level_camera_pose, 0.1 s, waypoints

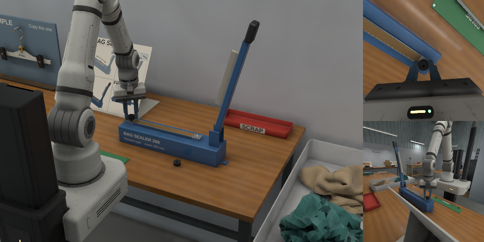R -197 903 1643, 0 100 -1, -97 0 -24, 24. Base. Camera 1803, -1 49 87, 100 1 0
R451726661500600499403500476024 B500500500

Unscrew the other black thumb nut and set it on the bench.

R451726661500600499468499405015 B500500499
